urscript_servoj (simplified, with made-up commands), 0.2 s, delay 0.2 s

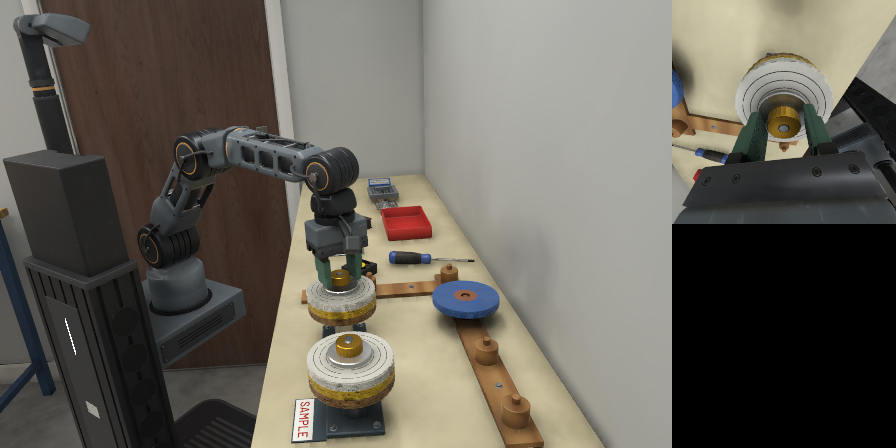R joints 95 35 62 0 84 -155, 16 -544 138, 0 0 -100, -87 50 0, 46. Torso joints 376. Base. Camera -639 -1021 535, 76 55 -35, 56 -82 -8
servoj([1.6519, 0.6039, 1.0778, -0.0010, 1.4585, -2.6996])
rq_move(130)
set_torso([0.376])
set_base([0.000, 0.000, 0.0000])

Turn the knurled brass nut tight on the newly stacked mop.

servoj([1.6523, 0.6044, 1.0769, -0.0006, 1.4586, -2.9327])
rq_move(234)
